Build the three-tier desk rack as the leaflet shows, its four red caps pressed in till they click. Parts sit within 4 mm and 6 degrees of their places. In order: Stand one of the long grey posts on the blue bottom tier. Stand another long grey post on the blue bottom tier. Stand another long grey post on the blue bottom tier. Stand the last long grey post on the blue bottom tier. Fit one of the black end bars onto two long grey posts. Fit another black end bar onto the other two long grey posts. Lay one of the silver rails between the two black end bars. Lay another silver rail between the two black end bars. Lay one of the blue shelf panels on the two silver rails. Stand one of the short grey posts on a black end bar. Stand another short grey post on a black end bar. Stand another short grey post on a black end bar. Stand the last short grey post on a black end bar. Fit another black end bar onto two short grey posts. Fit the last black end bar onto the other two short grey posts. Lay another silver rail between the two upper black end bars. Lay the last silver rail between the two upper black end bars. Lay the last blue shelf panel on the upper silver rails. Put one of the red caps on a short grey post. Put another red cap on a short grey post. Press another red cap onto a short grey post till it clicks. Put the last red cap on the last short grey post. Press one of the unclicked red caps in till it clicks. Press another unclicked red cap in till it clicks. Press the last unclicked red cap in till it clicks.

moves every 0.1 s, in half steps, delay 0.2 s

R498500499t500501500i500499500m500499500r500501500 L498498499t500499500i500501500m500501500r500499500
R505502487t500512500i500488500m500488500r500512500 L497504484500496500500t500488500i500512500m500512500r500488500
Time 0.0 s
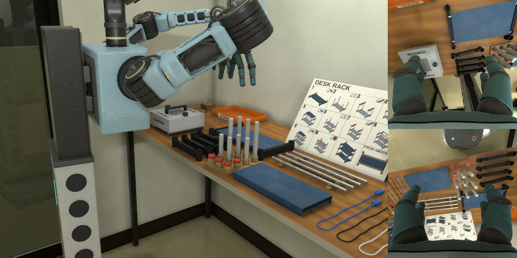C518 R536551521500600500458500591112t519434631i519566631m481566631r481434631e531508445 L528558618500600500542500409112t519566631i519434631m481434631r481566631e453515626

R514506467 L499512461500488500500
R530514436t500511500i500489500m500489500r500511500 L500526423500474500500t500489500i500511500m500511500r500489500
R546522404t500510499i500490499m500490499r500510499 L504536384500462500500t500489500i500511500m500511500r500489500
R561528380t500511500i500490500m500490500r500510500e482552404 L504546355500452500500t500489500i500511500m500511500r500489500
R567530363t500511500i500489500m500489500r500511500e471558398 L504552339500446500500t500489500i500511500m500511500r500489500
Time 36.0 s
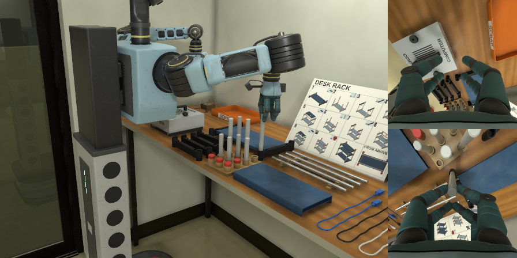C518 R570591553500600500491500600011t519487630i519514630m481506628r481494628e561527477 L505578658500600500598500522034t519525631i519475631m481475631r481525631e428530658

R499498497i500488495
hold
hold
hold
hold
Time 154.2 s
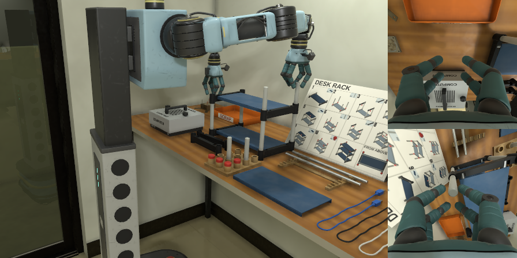C518 R600566581500600500406500466023t519479631i519519631m481514629r481487629e565510512 L527593665500600499557499418034t519525631i519475631m481475631r481525631e452519665

hold
R498486495m500502500
R496460494
R480442480500514500500m500501500r500499500
R450434452500538500500
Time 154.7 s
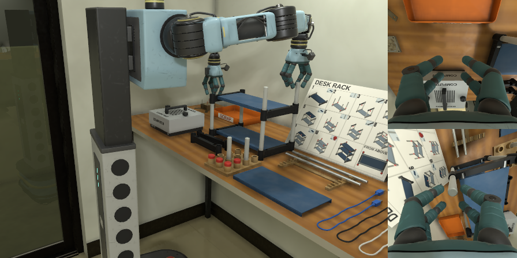C518 R600566581500600500406500466027t519478630i519522631m481521631r481479631e565509512 L527593665500600499557499418034t519525631i519475631m481475631r481525631e452519665

R420446422500564500500e516458393
R397464398500582500500e512462368
R384482387499592502500e505472365
R377492382499596502500e495478368
R374498384499598504500e487484374
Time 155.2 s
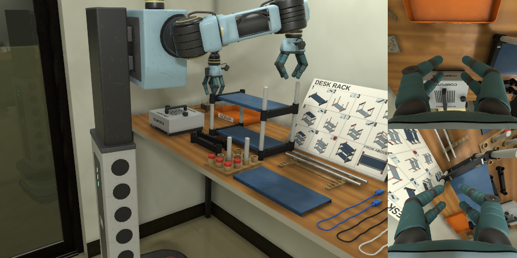C518 R590555572501600500400501492027t519478630i519522631m481521631r481479631e567503498 L527593665500600499557499418034t519525631i519475631m481475631r481525631e452519665

R374502384499598504500e478488379
R384526391500590504500e477504394
R404568407499576504500e483522413
R424612427499558504500e492538442
R445648448499544504500
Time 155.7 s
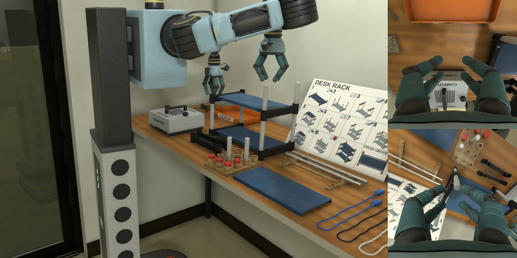C518 R567555550502600501415501553027t519478630i519522631m481521631r481479631e565499473 L527593665500600499557499418034t519525631i519475631m481475631r481525631e452519665

R457660461499532502500
R463660467499526502500
R468640471502520501500
R474612478502516501500e506544502
R481576482502512501500
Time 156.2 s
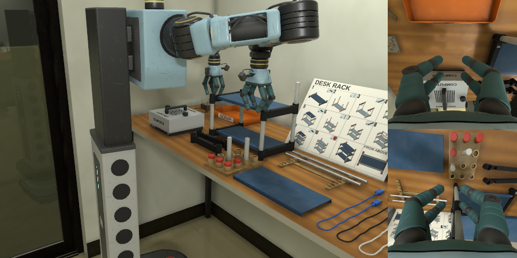C518 R556581539501600500436501577027t519478630i519522631m481521631r481479631e564509465 L527593665500600499557499418034t519525631i519475631m481475631r481525631e452519665

R489542490500506500500
hold
hold
hold
hold
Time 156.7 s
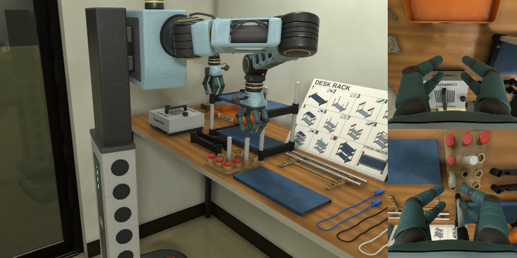C518 R553597536500600500443500582027t519478630i519522631m481521631r481479631e565515466 L527593665500600500557499418034t519525631i519475631m481475631r481525631e452519665

R502520501
R503540503
R501554503
R500554500
R499538497
hold
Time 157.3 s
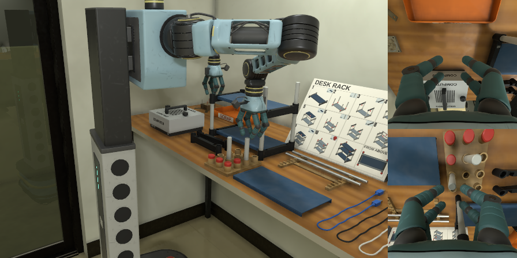C518 R553602537500600500442500582027t519478630i519522631m481521631r481479631e566517467 L527593665500600500557499418034t519525631i519475631m481475631r481525631e452519665

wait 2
R498500499
hold
Rt500505500i500496500m500495500r500504500
Rt500509500
Rt500504500i500496500r500504500
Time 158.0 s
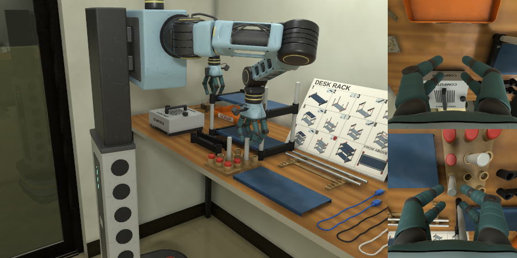C518 R553607537500600500442500582027t519478630i519522631m481521631r481479631e566520469 L527593665500600500557499418034t519525631i519475631m481475631r481525631e452519665

Rt500504500i500496500m500495500r500504500
Rt500502500i500496500m500496500r500504500
Ri500496500r500504500
Rt500504499i500492498m500492498r500507498
Rt500514494i500478490m500478489r500521490
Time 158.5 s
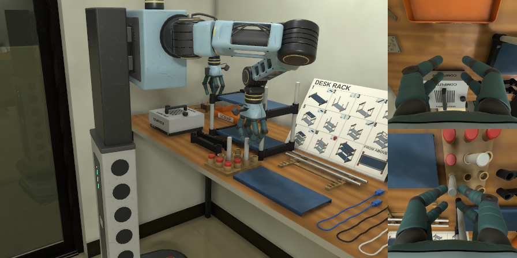C518 R553607537500600500442500582015t519485631i519516631m481515631r481484631e566520469 L527593665500600500557499418034t519525631i519475631m481475631r481525631e452519665

R499496497t500522488i500468480m500468480r500531481
R499478497t500519490i500472484m500477486r500523486
R497454503500504500500t500517492i500475486m500483490r500518490
R490428528500516500500t500515494i500476488m500485492r500516492
R479410556500530500500i500477488r500515492e512460549
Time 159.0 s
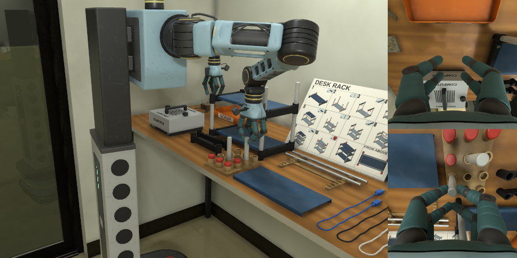C518 R553606537500600500442500582009t519488630i519513630m481504627r481494627e566519468 L527593665500600499557499418034t519525631i519475631m481475631r481525631e452519665

R467406590500546500500t500514494i500478489m500486492
R459410613500556500500t500514494i500479490m500487493r500513493
R453414628500564500500t500513495i500481491m500488494r500512494
R452416631502568501500t500512496i500482492m500489495r500511495e502464633
R449418633502568501500t500511496m500490495r500510495
